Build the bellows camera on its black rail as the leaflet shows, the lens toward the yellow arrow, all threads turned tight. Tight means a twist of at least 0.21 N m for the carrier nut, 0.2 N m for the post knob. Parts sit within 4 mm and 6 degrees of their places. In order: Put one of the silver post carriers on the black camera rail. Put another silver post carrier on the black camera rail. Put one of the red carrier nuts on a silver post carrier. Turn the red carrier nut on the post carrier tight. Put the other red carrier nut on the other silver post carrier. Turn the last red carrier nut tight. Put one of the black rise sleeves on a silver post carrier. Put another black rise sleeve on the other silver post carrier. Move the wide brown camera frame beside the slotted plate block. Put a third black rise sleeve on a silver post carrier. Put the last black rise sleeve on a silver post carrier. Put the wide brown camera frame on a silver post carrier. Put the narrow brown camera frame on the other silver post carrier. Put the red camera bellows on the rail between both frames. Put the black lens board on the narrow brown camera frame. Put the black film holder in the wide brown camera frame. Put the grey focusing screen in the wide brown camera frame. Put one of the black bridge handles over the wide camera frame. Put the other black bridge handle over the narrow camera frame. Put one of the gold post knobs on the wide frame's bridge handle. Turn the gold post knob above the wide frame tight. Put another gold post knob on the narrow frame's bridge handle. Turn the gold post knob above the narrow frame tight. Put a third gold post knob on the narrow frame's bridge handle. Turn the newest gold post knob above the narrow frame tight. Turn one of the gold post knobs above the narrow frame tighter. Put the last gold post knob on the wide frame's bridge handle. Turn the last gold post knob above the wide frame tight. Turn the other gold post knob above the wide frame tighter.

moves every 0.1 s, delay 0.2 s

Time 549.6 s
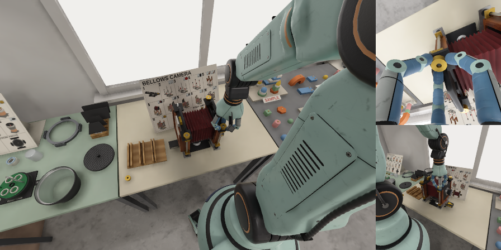C555 R535630339500600500421500561023t500481648i518511647m483510647e539507276

R500500500500549501500t500510497i489494496m507495496
R500500500500550500500t500514495i485491493m512491492
R499500501500550500500t500515493i482490491m515490491
R499500501500547500500
R500500501500530500500
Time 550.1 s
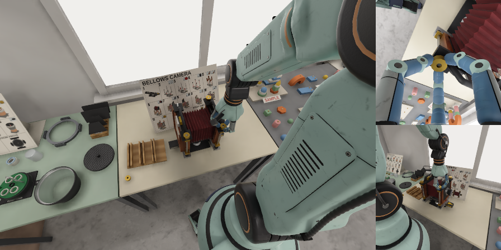C555 R535630339500600500481500598020t500483647i517510647m485508646e539507276

hold
hold
hold
R500499501501504500500t500509496i489493495m510495495
Rt500502499i497498499m502499499
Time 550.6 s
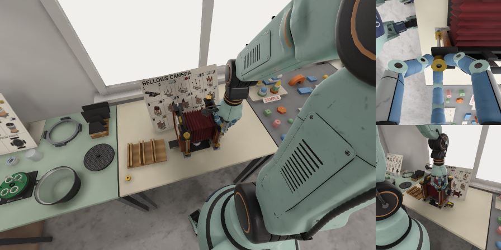C555 R535631339500600499526501597019t500483647i516510646m485507646e539507277

R500500501500483500500t500499500i501501500m499501500
R500500501500459500500t500497500i503502500m497502500
R500500501500449500500t500496500i504502500m497503500
R500500500500448500500
R500500500500447500500i501500500m499500500
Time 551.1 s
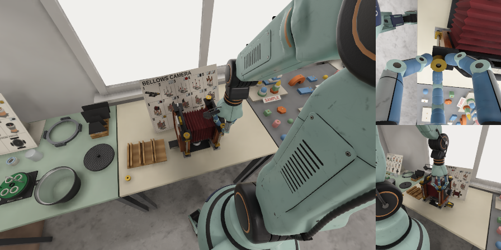C555 R535630339500600500500500600024t500480647i518511647m483508646e539507276

R500500500500451499500t500499499m499500500
R500500500500469499500m499501500
R500500500500489500500
hold
hold
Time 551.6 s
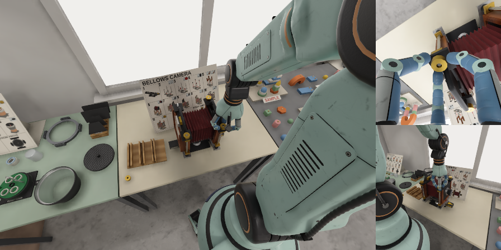C555 R535630339500600500425500566030t500477647i520512647m481510646e539507276

R500500500500497500500t500502500i497498499m501500500
R499500500500495500500t500504500i495497499m504498500
R500500500500499500500t500504500i495497500
R500500500500506500500t500504500i501500500m504498500
R500500500500524500500t500505500m504498500
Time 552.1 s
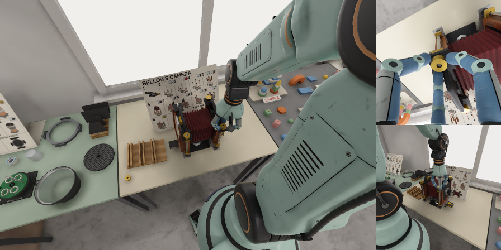C555 R535630339500600500421500561027t500479646i518511647m481511646e539507276

R500500500500541500500t500499500i501501499m501499500
R500500500500548500500t500504498i491496497m505496497
R500500500500550500500t500509495i485492494m511493493
R500500500500550501500t500514493i482490491m515491491
R500500500500547501500
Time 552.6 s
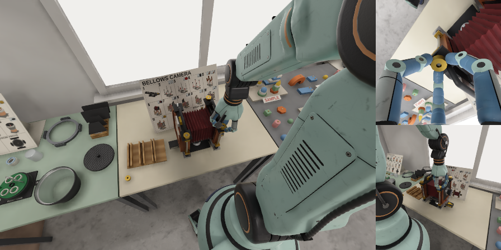C555 R535630339500600500463500593022t500481647i518510646m485509646e539507276

R500499500500529500500t500513494i485491492m514493493
Ri485490492
Rt500511495i487492493m512495494
R500499501500500500500t500509497i490493495m509496496
Rt500509496
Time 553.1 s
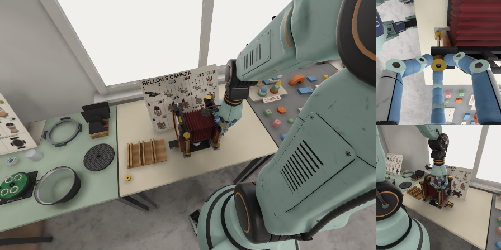C555 R535630339500600500525500597019t500482646i516509646m485507645e539507276

Rt500508497i491494496m508497497
R500500500500503500500t500504498i496498498m503499498
R500500500500506500500t500499500i500501500m499500500
R500500501500489500500t500497500i502501500m498501500
R499500501500464500500i502502500m498501500
R499500500500450500500
R500500499500447500500i501501500
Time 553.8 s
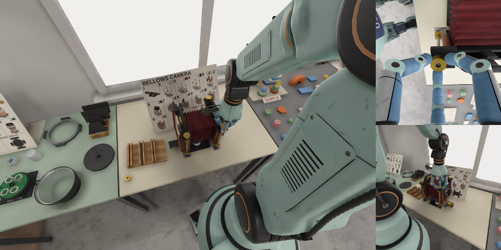C555 R535630339500600500514500599024t500479647i518510646m483508646e539507276

R501500499500447500500t500499500m498502500
R500500500500449499500i501500500
R500500500500466499500m498502501
R500500500500486500500
hold
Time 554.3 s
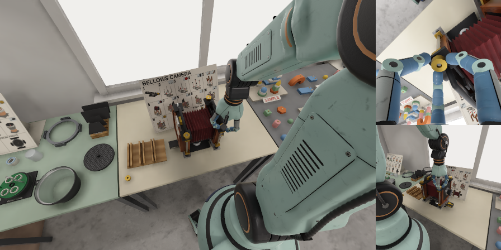C555 R535630339500600500432500574028t500478647i519511646m481510646e539507276

hold
Rm500501500
R500500500500499500500t500505500i496498500m505498500
R500500500500496500500
R500500500500496500500t500505500i496498500m505497500
R500500500500500500500i501500500m505497500
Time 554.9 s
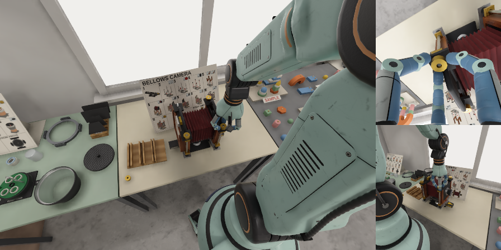C555 R535630339500600500423500564028t500479647i519511647m481511647e539507276

R500500500500512500500t500504498i494496497m506497497
R500500500500531500500t500509496i488493494m511493494
R500501500500545500500t500510495i486493493m511492492
R500500500500550500500i487493494m511492493
R500500500500550500500t500511495i486492493m512491493
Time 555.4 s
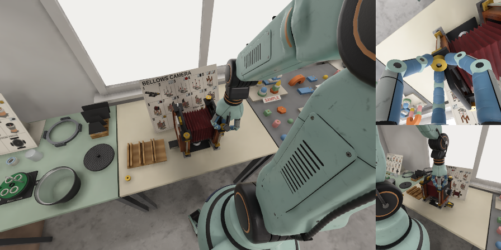C555 R535630339500600500444500583020t500482647i517510646m486509647e539507276

R500500500500551501500t500512494i485491492m514490492
R500499500500541501500t500513493i484491491m514489491
R500499500500521500500t500513494i484491492
Rt500511495i487493493m511491493
Rt500509496i489494495m509492495
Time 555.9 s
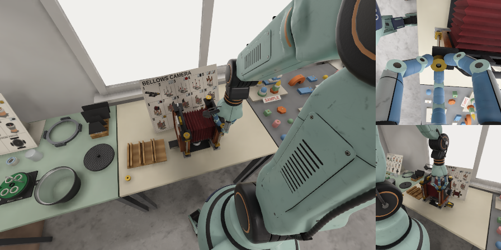C555 R535630339500600499521501598019t500483646i516509646m486509646e539507276

hold
hold
R500500501500504500500t500509496i490495495m509493495
Rt500504498i496498498m504497498
R500500500501483500500t500499500i501500500m500501500
R500500500501460500500t500498500i502501500m498502500
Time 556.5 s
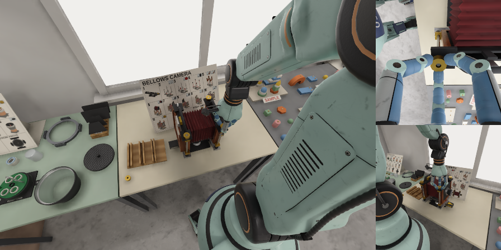C555 R535631339500600499528501596020t500482646i516509646m486509646e539507277

R500500500500450499500t500497500i503502500m497502500
R500500500499447499500
R500500500499447500500i501500500m498501500
R500500500500451500500t500499500m498501500
R500500500500469500500m498501500
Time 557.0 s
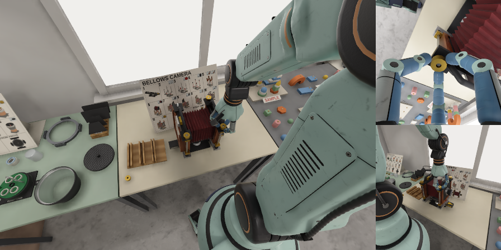C555 R535630339500600500461500592027t500478647i519512646m483510647e539507276

hold
R500500500500499500500
hold
Rt500503500i498499500m502498500
R500500500500498500500t500505500i496498500m504497500
R500500500500495500500t500505500m504497500
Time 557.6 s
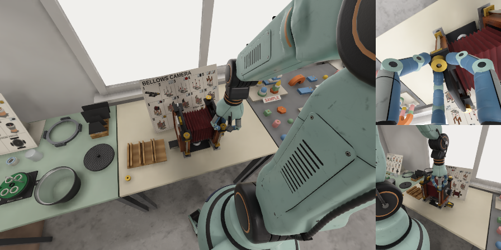C555 R535630339500600500424500565030t500477647i520511646m480512647e539507276

Rt500505500i500500501m505497500
R500500500500502500500t500500499i501500500m505498500
R500500501500518500500t500504498i495497498m504498498
R500500500500537500500t500508496i489494495m508495495
R500500500500547500500t500511495i485493493m510493493
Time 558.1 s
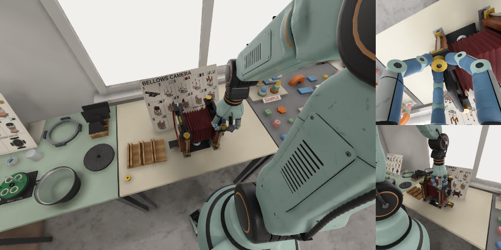C555 R535630339500600500422500563023t500481647i518511647m484509648e539507276

R500500500500550500500t500511495i485493492m511492493
R500500501500551500500t500512495i484493492m513491493
R500500501500550500500t500513494i483492491m514490491
R500499501501535500500
R500499501501514500500i483493491
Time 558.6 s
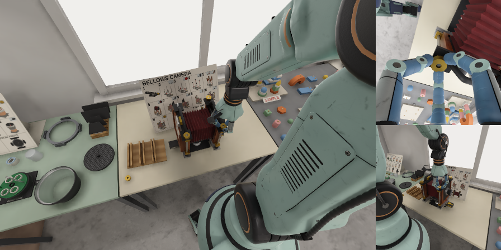C555 R535631339500600499494501600020t500482646i517508646m486509646e539507277

Rt500514494
R501499501500500500500
hold
R500499501500502500500t500507497i491497496m508495496
R500500501500506500500t500500499i499500500m500500501
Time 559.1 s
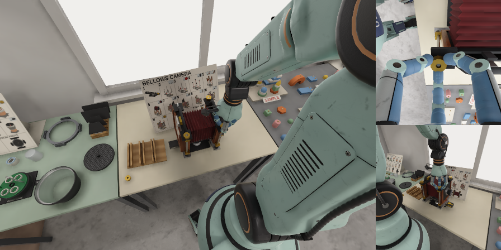C555 R535631339501600500526500597020t500482647i517508646m485508646e539507276

R501500501500495500500t500498500i502501500m498501500
R501500500500470500500t500497500i503502500m497502500
R500500500500453500500
R500500500500448500500i501501500
R500500500500447500500t500499500m498501500
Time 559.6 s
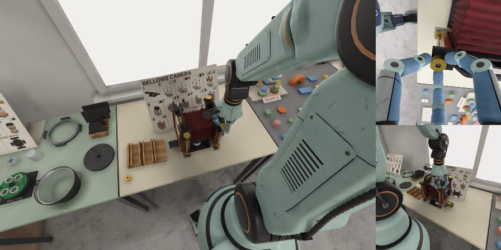C555 R535631339500600500501500600026t500479647i519510646m483510646e539507276

R500500500500447500500i500501500
R500500500500459500500t500499500
R500500500500480500500m499501500
hold
hold
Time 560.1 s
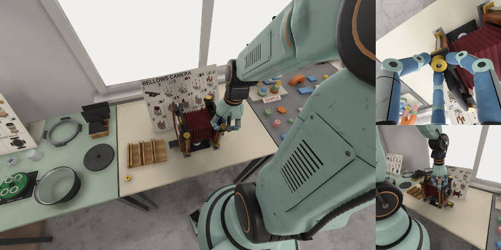C555 R535630339500600500424500565029t500477647i520511646m481511647e539507276

R500500500500498500500t500503500i498499500m502499500
R500500500500495500500t500505500i496498500m504497500
R500500500500498500500t500505500i496498500
R500500500500506500500t500505500i498499500m504497500
R500500500500524500500t500501500i501500500m505498500
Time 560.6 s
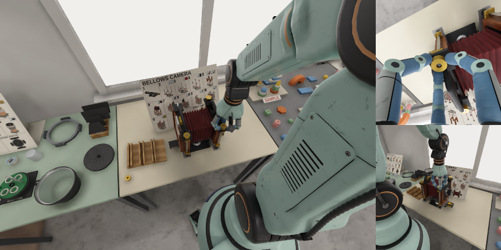C555 R535630339500600500421500561024t500481647i518510647m483510647e539507276

R500500500500541500500t500503498i495497498m504498498
R499500500500549500500t500508496i488494495m509495495
R499500500500550500500t500514493i482491490m514492491
R500499500500550500500t500514493m515492491
R500499500500546500500
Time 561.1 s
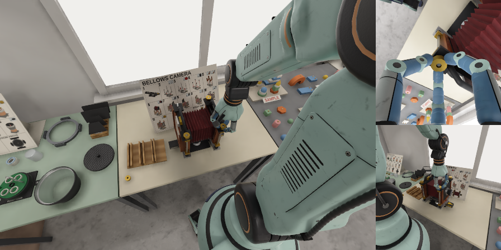C555 R535631339500600500472500596020t500482647i517509647m485508646e539507276

R500499501500529500500i484491491m514493492
hold
hold
R500499501501500500500
hold
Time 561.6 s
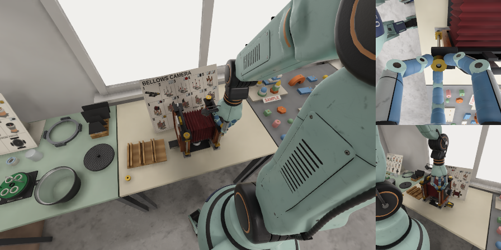C555 R535631339501600499526501597019t500482646i516509646m485507646e539507277

hold
R500499501500504500500t500512495i486492493m512494494
Rt500505498i494496497m505498497
R500499501500483500500t500499500i501500500m499500500
R500499501500459500500t500497500i502502500m498501500
